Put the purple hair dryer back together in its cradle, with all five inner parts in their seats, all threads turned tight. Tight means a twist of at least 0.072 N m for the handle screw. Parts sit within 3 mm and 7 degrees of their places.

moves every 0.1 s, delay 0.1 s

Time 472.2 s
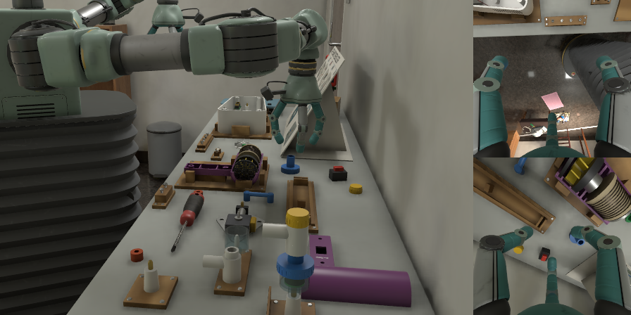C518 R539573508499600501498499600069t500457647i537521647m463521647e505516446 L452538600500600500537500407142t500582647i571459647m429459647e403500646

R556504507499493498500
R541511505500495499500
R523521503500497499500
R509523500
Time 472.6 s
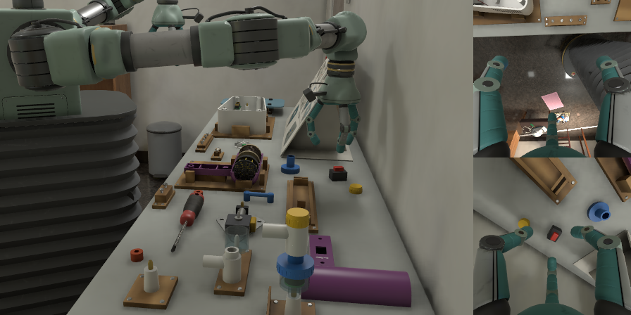C518 R559575511499600500490500599069t500457647i537521647m463521647e507516464 L452538600500600500537500407142t500582647i571459647m429459647e403500646

R501516499
R499506499
hold
hold
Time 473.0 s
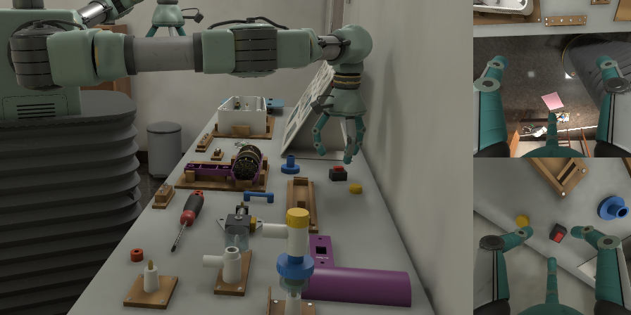C518 R562581511500600500489500599069t500457647i537521647m463521647e507520466 L452538600500600500537500407142t500582647i571459647m429459647e403500646

hold
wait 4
R498499499t500509500i493496500m508496500
hold
hold
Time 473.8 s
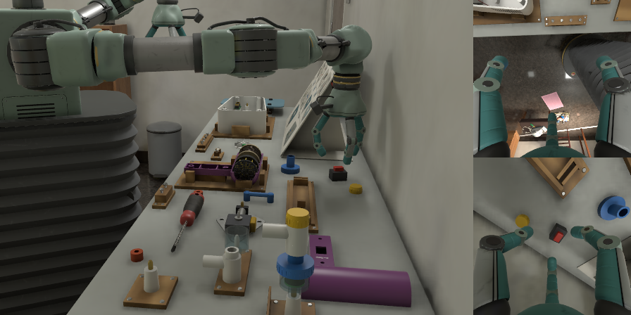C518 R562581512500600500489500599066t500459647i536521647m464521647e507520466 L452538600500600500537500407142t500582647i571459647m429459647e403500646

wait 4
R498498499
hold
hold
hold
R499512500
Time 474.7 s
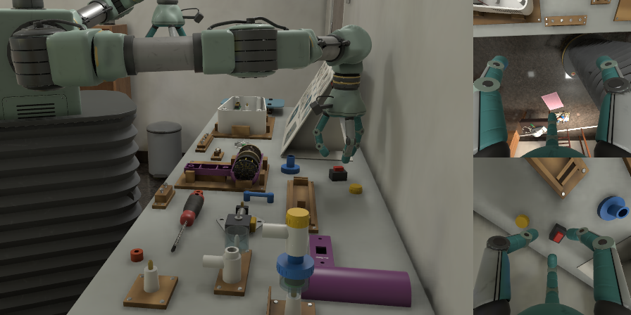C518 R562581512500600500489500599052t500466647i530517647m471517647e507520466 L452538600500600500537500407142t500582647i571459647m429459647e403500646

R500524501
R500531501
R500528501
R499518500
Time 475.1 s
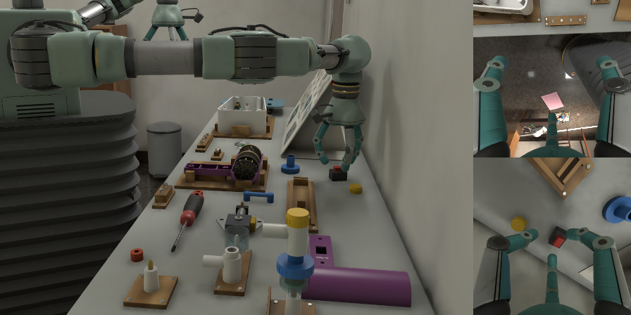C518 R562588512500600500489500599052t500466647i530517647m471517647e507524467 L452538600500600500537500407142t500582647i571459647m429459647e403500646

hold
hold
hold
Ri491495500m508495500
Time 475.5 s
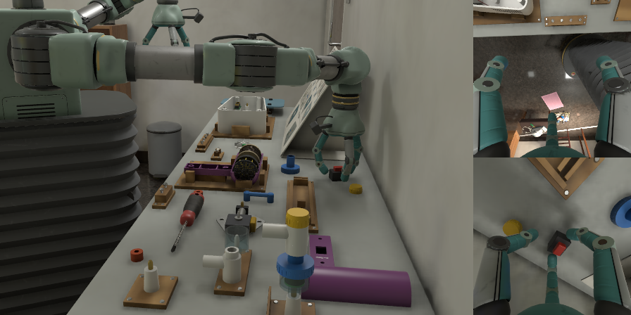C518 R562592512500600500489500599052t500466647i530517647m471517647e507526468 L452538600500600500537500407142t500582647i571459647m429459647e403500646

Ri493496501m508495501
Ri492496501m508495500
Ri492495500m509495499
Ri491496499m510495498
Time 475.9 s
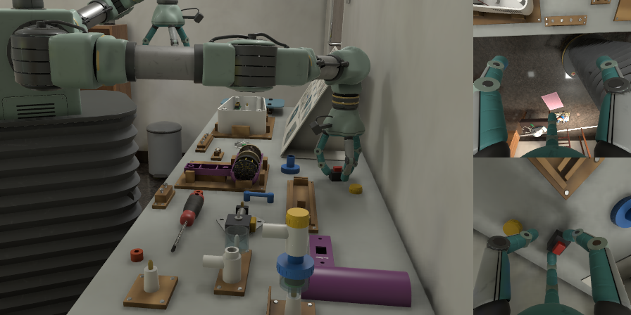C518 R562592512500600500489500599044t500466647i525514648m476513648e507526468 L452538600500600500537500407142t500582647i571459647m429459647e403500646

Ri489496498m510496498
Ri489498498m510498498
hold
Ri490499498
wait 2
R499484499
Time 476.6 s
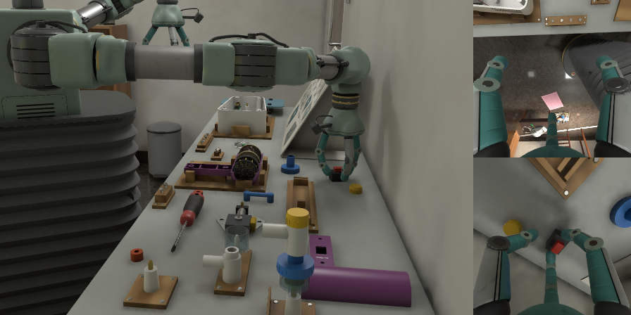C518 R562592512500600500489500599041t500466647i524511649m477510649e507526468 L452538600500600500537500407142t500582647i571459647m429459647e403500646

R499467499
R499448499
R497442499500499500500
R492451499500494500500
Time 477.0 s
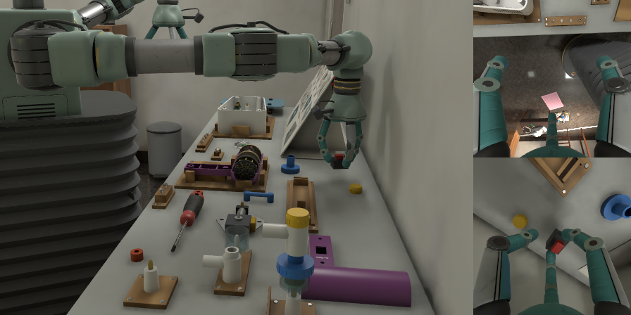C518 R562581512500600500489500599042t500466647i524512650m477510649e507521468 L452538600500600500537500407142t500582647i571459647m429459647e403500646

R486466499500487501500
R475483498500474501500
R465492498500463501500
R457497498500455501500
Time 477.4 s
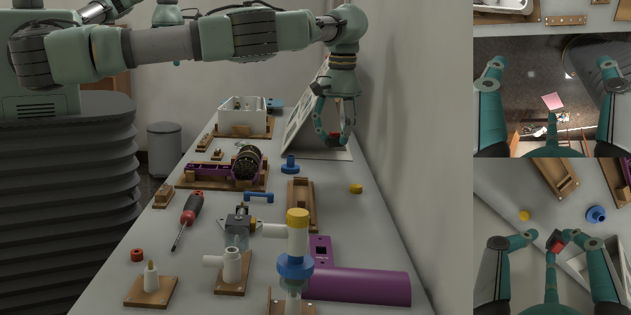C518 R557571512500600500470500595042t500466647i524512650m477510649e506513464 L452538600500600500537500407142t500582647i571459647m429459647e403500646

R453498498500451501500
R453499498500450502500
R453499498500450502500
R454499499501450502500
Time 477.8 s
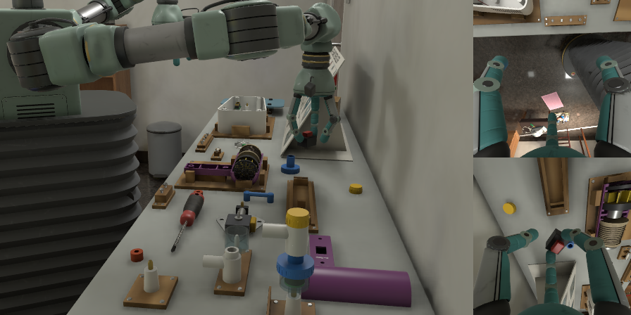C518 R542570512499600499423500564042t500466647i524512650m477510649e506510453 L452538600500600500537500407142t500582647i571459647m429459647e403500646

R453499499501450502500
R454499498501450502500
R453498498501450502500
R454499498501450502500
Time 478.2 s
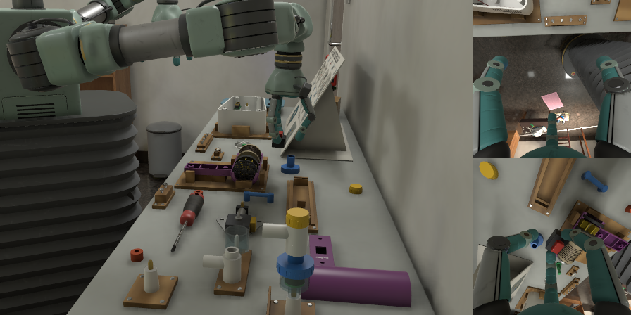C518 R527570511498600499401498511042t500466647i524512650m477510649e504508446 L452538600500600500537500407142t500582647i571459647m429459647e403500646

R454499498501450502500
R454499499501450502500
R453499499501450502500
R453499499502450502500
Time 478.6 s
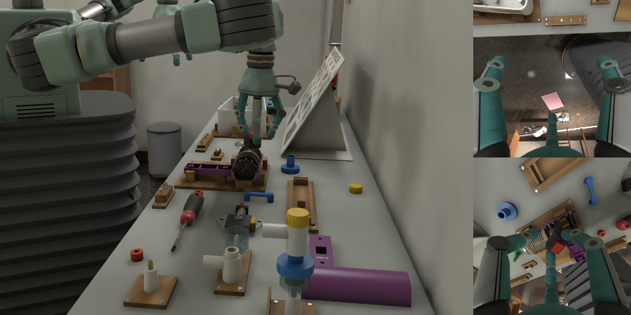C518 R511570511497600498412496453042t500466647i524512650m477510649e503506442 L452538600500600500537500407142t500582647i571459647m429459647e403500646

R454499498502450503500
R454498498502451503500
R456500498502452502500
R461506499502458502500
